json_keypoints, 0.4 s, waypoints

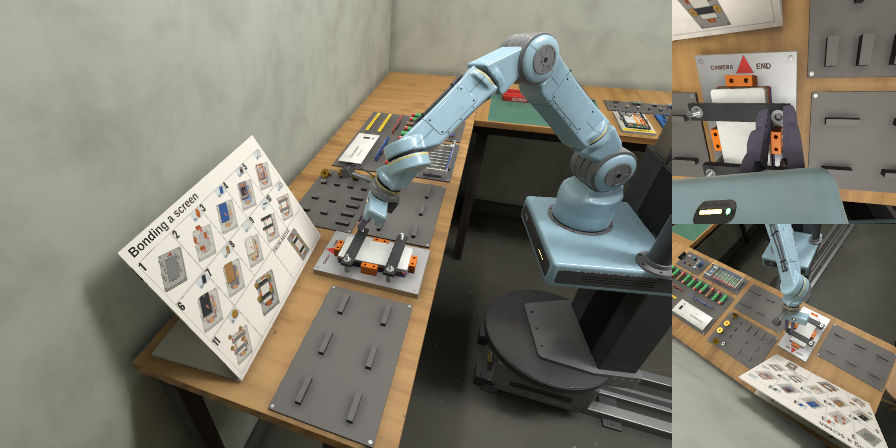R 659 267 72, 47 0 -88, -1 -100 0, 14. Base. Camera 582 1012 619, 15 -79 -60, -99 -17 -3
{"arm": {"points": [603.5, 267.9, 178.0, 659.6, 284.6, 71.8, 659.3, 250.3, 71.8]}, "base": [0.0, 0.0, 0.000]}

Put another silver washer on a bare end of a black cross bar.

{"arm": {"points": [602.2, 269.3, 167.1, 659.7, 283.1, 61.5, 659.0, 252.5, 61.6]}, "base": [0.4, -0.1, -0.001]}
